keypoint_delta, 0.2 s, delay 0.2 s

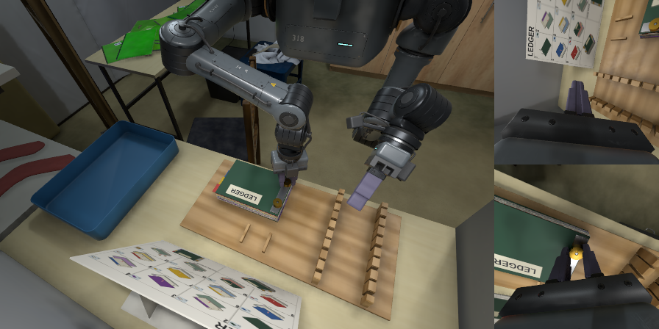R 78 634 452, 0 100 0, 99 0 11, 25. L 185 444 257, -53 65 -54, 29 74 60, 0. Base. Camera 704, -6 77 64, 100 7 0

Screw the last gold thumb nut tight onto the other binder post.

R499501500486500498514500500 L500500500501503502498496497
